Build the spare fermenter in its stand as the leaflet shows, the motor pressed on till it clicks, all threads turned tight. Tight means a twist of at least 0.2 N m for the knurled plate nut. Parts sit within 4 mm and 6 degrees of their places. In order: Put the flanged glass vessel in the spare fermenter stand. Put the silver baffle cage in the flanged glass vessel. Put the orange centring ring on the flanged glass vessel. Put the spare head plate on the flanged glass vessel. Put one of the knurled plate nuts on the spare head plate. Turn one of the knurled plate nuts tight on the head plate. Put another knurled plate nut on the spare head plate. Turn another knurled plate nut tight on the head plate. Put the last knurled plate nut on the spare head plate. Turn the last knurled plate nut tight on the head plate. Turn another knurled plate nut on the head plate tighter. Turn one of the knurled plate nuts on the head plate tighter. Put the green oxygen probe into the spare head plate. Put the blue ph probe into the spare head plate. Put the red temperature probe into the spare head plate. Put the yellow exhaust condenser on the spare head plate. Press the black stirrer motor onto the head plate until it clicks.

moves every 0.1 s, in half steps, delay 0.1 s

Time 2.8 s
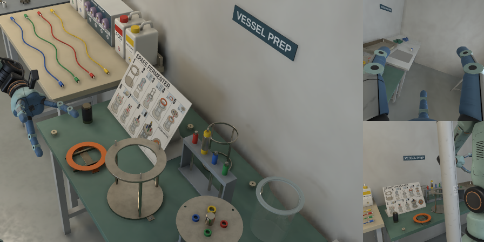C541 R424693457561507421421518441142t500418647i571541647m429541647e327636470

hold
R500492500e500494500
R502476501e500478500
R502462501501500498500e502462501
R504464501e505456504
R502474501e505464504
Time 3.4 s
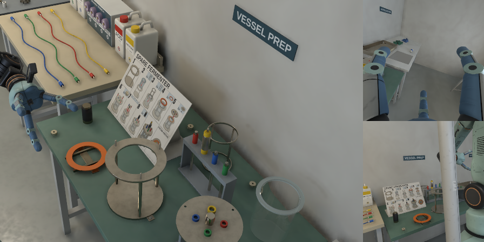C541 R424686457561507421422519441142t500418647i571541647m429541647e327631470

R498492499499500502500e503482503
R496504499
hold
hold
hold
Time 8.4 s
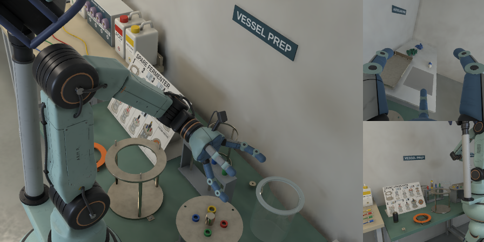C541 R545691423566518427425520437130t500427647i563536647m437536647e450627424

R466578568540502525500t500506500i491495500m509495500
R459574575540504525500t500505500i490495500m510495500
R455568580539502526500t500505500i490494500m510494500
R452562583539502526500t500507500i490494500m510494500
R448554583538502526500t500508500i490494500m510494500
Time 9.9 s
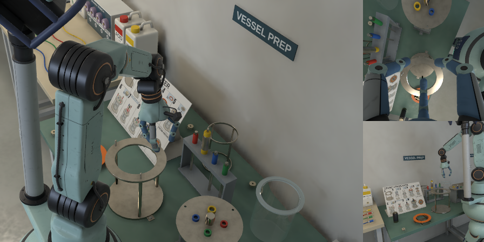C541 R496730491516597484408509463061t500459646i532518646m468519646e457627430

R428504572526506524500i505503500
R448510552519504519500
R471516528511502512500
R489512513
hold
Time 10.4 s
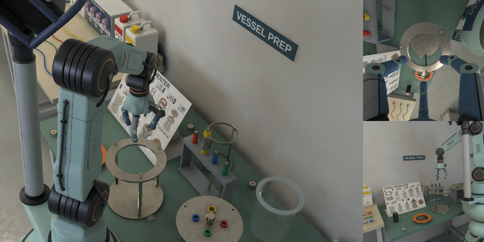C541 R481733505500600499405500467076t500454646i540523646m461523647e458627433

R500500500
hold
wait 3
R503476499503510499500t500512500i490494500m510494500
R510454495505522498500
R536452487511542498500t500512500i489494500m510494500
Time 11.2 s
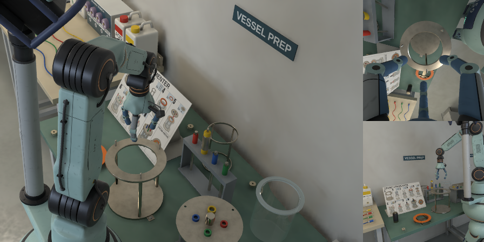C541 R481731505500600500404500470073t500456646i539522647m462522647e458627432

R564462482517562495500t500512500i489494500m511494500
R575482480519572494500t500512500i489494500m511494500
R572502481521570495500t500512500i490494500m511493500
R570510482523572495500t500512500i489494500m511493500
R564512482522570497500t500503500i497498500m503498499
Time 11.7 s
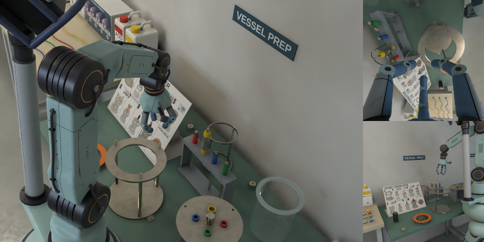C541 R497724501508599514404504526034t500476646i522513647m478513647e453627423

R562514481524572498500t500512495i484491492m517491491
R559514482524570498500t500503500i495498500m504498500
R557512484525570500500t500512495i484491492m516491492
R557512484527572503500t500524485i472484477m527484477
R556514486528574505500t500504498i495497497m505497497
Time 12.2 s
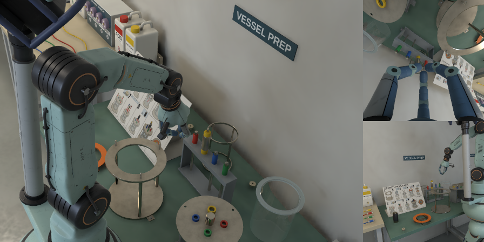C541 R514727497523594525442492581006t500488645i509506644m491505644e451627422

R556514486528574510500t500505498i492496496m508496496
R558514486528574512500t500493503i507504504m493504504
R558514484526574516500t500496502i504503503m496503503
R557512484526574516500t500494503i507504504m493504504
R556512486526576516500t500497502
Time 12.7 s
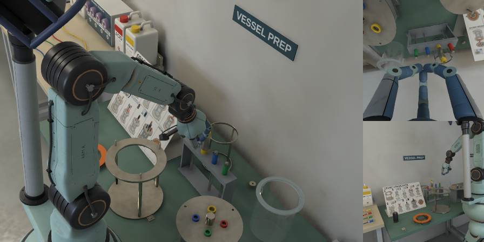C541 R530731494533590528510467594005t500488644i509505644m491504644e455627428

R558514486528576516500
R558514486531574515500i500501501m499501501
R556512486531574515500
R557512484533576516500
R556514486533574514500
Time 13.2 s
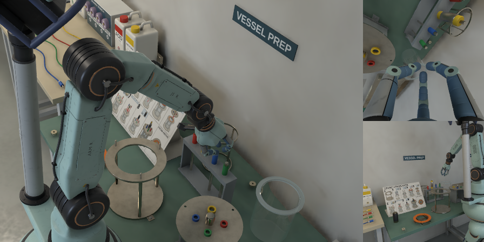C541 R546735490539588525572453551014t500485646i513507647m487507647e463628434

R558514486533576514500
R557512484533574516500
R558512484532572518500
R558514484529572521500
R558514486526572524500
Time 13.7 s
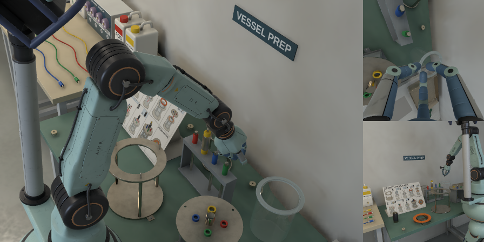C541 R562738486543588522589462476014t500485646i512507647m487507647e474631439

R560512487522572527500
R560512487521570526500
R560514487516568527500
R560514485512566527500
R560516487510566527500
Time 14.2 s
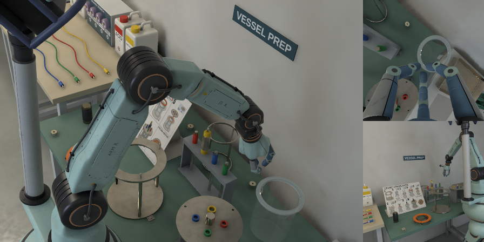C541 R578742482532594513558491419014t500485646i512507647m487507647e490638444

R560518487508566526500
R562522486503564527500
R564530486502564526500
R560544487498564523500
R551558488497560522500
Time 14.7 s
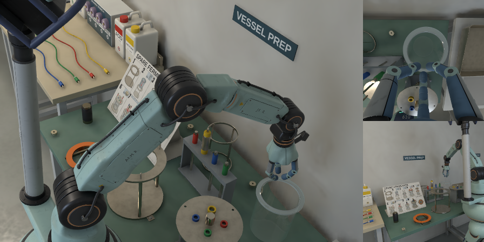C541 R594748478512599503499503400014t500485646i512507647m487507647e511653449

R532558492497544514500
R513548498498526506500
R502526501499512502500
hold
R500500500
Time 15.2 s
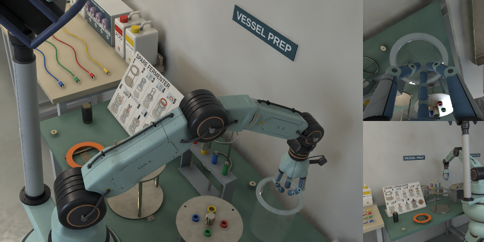C541 R601761476500600498464498407014t500485646i512507647m487507647e524669451

hold
hold
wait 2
R494518506
R488538511
R488556511
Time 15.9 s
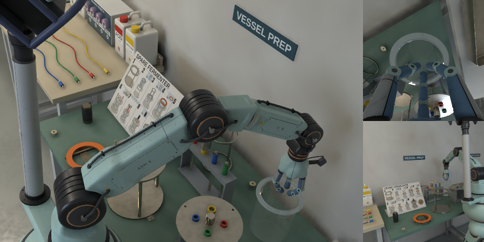C541 R601762477500600498464498407014t500485646i512507647m487507647e524669452

R490566509
R494572504
R497572501
R500558500
R500542500
